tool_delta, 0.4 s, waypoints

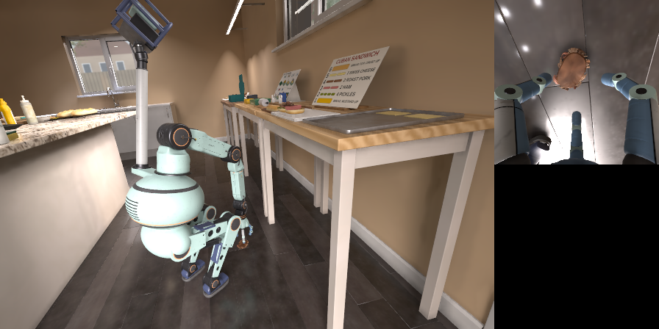R -108 948 1266, 0 100 0, 89 0 -46, 86, tips 0 -51 147, 44 25 146, -44 25 147. Base. Camera 1028, -3 32 95, 100 9 0

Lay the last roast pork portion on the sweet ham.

R502493570500500498501t500500500i500500500m499500500 B500500500
